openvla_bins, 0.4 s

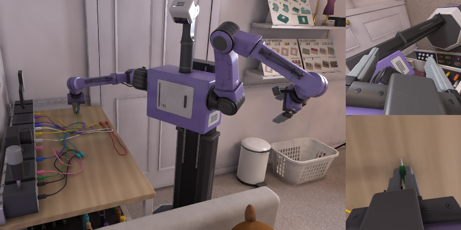R -586 -27 1782, -20 71 68, 93 -9 36, 12. L 418 -24 1161, -22 36 91, -24 88 -41, 94. Base. Camera 675, 5 -93 -36

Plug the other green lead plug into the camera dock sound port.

136 104 71 129 101 118 0 128 128 128 128 128 128 255 128 128 128
